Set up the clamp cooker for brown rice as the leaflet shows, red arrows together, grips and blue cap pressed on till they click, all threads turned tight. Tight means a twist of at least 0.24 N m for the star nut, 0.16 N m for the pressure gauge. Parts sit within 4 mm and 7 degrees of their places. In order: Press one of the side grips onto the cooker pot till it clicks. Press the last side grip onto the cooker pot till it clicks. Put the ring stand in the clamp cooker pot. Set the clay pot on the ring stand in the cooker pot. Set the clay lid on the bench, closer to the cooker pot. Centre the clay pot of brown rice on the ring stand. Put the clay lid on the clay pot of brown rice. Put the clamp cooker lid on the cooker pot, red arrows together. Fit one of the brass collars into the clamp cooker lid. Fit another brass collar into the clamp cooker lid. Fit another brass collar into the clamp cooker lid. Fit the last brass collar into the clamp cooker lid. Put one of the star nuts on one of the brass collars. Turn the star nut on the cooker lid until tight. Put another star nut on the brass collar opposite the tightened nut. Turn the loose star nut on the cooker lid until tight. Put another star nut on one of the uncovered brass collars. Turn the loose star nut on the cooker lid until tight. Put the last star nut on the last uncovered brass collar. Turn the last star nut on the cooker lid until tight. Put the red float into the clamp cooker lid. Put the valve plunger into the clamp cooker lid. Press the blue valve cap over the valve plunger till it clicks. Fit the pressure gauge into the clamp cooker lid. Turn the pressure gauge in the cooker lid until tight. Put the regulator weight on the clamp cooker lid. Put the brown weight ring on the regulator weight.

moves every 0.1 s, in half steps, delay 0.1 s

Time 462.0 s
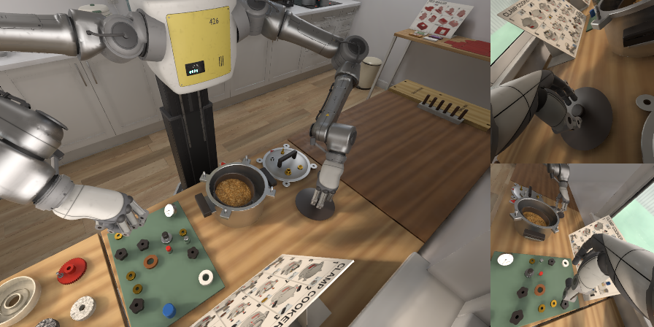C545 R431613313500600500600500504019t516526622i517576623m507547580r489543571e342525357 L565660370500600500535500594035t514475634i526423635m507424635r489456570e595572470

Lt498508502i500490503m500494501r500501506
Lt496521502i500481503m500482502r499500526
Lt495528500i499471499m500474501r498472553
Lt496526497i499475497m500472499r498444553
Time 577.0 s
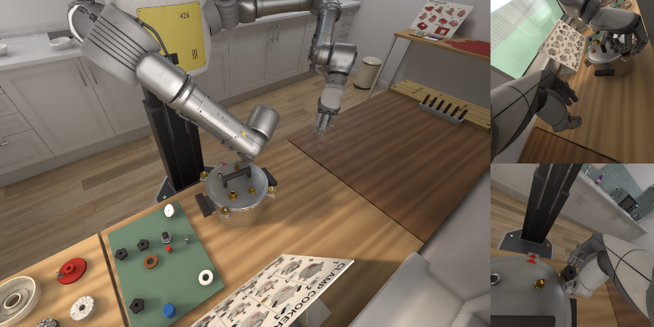C545 R500632396501600500470500595040t514522634i526579635m507579635r489543571e443532359 L564614411500600500530500595032t515473635i526426636m507425636r489457571e573536519

R498498504499422502500i500490500m500495500
Ri500495500m500495500
R496498500497528501500i499499499m500499499
R496498498499580502500t501514496i498494498m500494498r500500498
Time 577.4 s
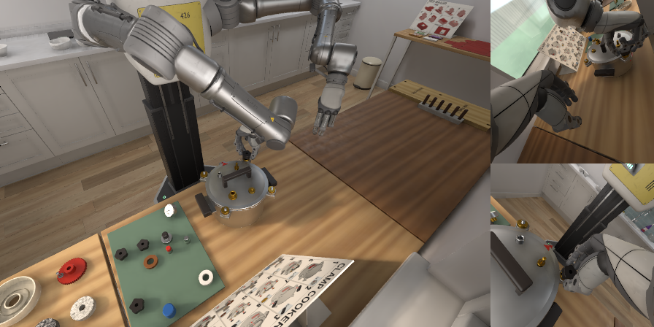C545 R501632397500600500426500567028t515527635i526572636m507572635r489543571e453534367 L564614411500600500530500595032t515473635i526426636m507425636r489457571e573536519

R496500498500610500500t502524492i498489497m499490496r500500497
R496498500500618500500t503529490i498486496m499488495r500500497e417488438
R496496500501618498500t502527491r500500497
R497496501501618498500t502527491i498485496m500487496r500500497
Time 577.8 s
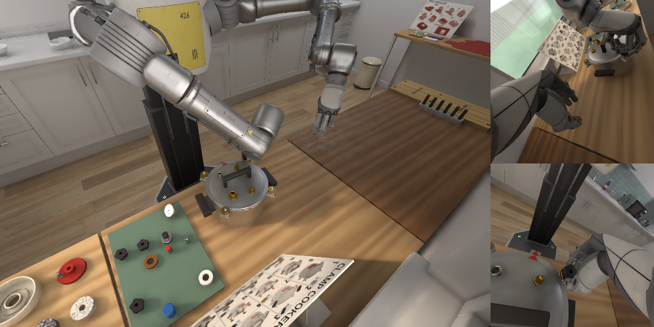C545 R501632396499600499492501600025t515530634i526572635m506571634r489543568e437531355 L564614411500600500530500595032t515473635i526426636m507425636r489457571e573536519

R497496501501618498500t502527491m500488496r500500497
R497496501502618496500t502527490r500501497
R497496501502616496500t502528490r500501497
R499496502501616498500t502528490r500501497
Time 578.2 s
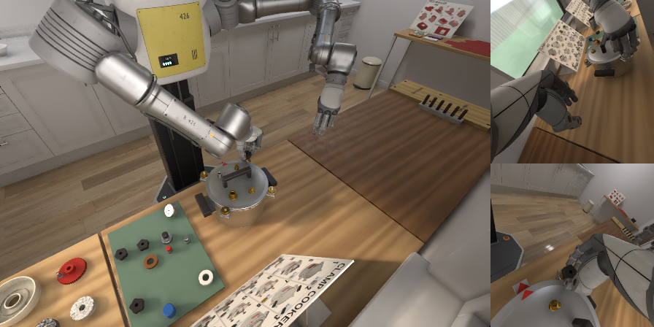C545 R501632396499600500569501572025t515530634i526571635m506570635r489544564e424525350 L564613411500600500530500595032t515473635i526426636m507425636r489457571e573536519

R499496502501618498500t502528491i498487496r500501497
R500496504499618497500t502527491m500490496
R499496502498618499500t502527491i498488496r500501499
R499496502497618501500t502526491i498489496r500502499e572500538
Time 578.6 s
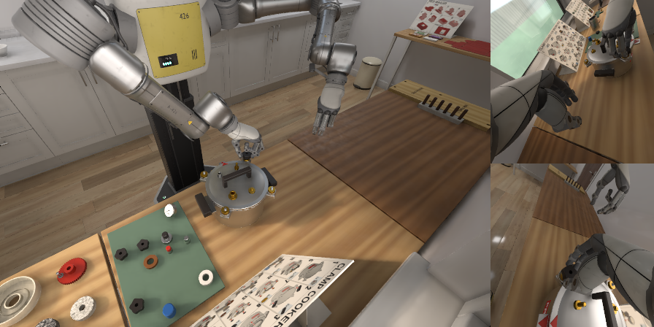C545 R501632396500600501600500497025t515529634i526570635m507570635r489545561e430522353 L564613411500600500530500595032t515473635i526426636m507425636r489457571e573536519

R499496502497616501500t502526492i498489497m500491497e583504549
R499496502496614500500t501522493i498491497m500493497e575530542
R498496504496584500500t501509498i499496499m500497499r500499500
R498498504497544501500t500501500i500501500m499500500
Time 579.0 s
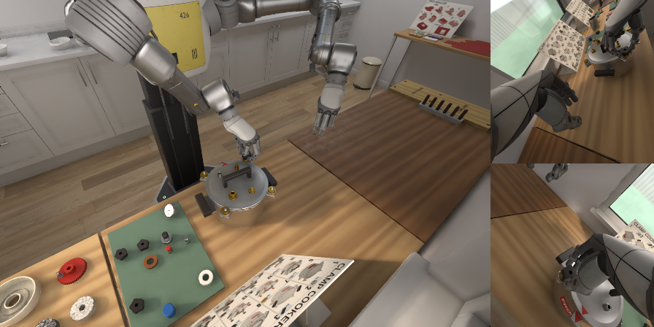C545 R501632396500600501573501431025t515528634i526570635m507570635r489547560e441524359 L564614411500600500530500595032t515473635i526426636m507425636r489457571e573536519

R499496502498516499500t500499500m499500500
Ri500501500
Rt500500499i500501500m501501500
Rt500499500i500502500m501502500
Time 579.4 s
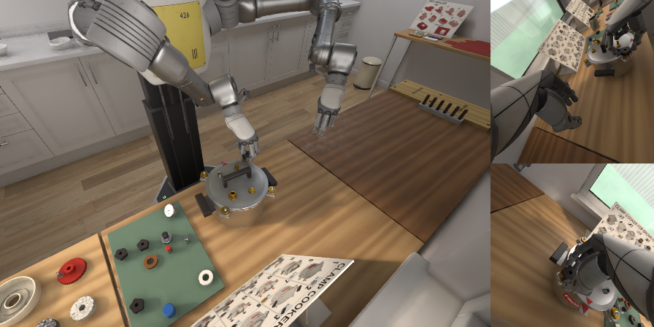C545 R501632396500600500557500418029t515526634i527572635m506571635r489546560e444527361 L564614411500600500530500595032t515473635i526426636m507425636r489457571e573536519

Rt499495500i500505500m501507500r500499503
Rt499494500i499506500m500509500r500499506
Rt499497500m500506500r500499506
R496500500500498500500m500501500r500499506
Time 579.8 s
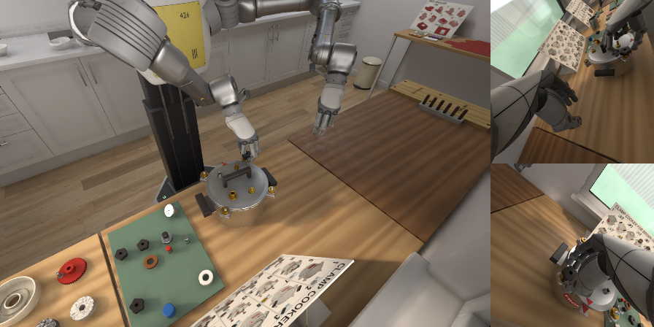C545 R501632396500600500558500418040t514522634i526577635m507579635r489545564e444527361 L564614411500600500530500595032t515473635i526426636m507425636r489457571e573536519

R497500501500464500500t500501500m500499500r500499505
R498498499500420500500r500499504
R496498498500392500500e423488452
R495498497501386498500r500500501
